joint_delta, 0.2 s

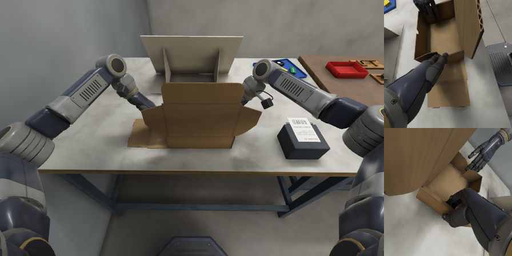R joints 32 83 -90 59 114 -76 -73, 558 -144 820, 0 -10 -99, -9 99 -10, 3, tips 16 36 124, 23 55 124, 5 54 122, -10 43 54, -22 41 51. L joints 33 76 -73 61 92 -94 -38, 524 183 836, -36 22 -91, -28 90 33, 29, tips 55 -104 74, 27 -144 96, 4 -153 102, -18 -144 97, -40 -123 85. Torso joints 470. Base. Head 0 50. Camera 110 0 1327, 64 0 -77, 0 -100 0

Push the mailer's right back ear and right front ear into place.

R498496499493501499498497t504534483i497485493m500489494r500500502l501500500 L499481499539478541504501i499500500m500500500r500500500l500500500 B500500500
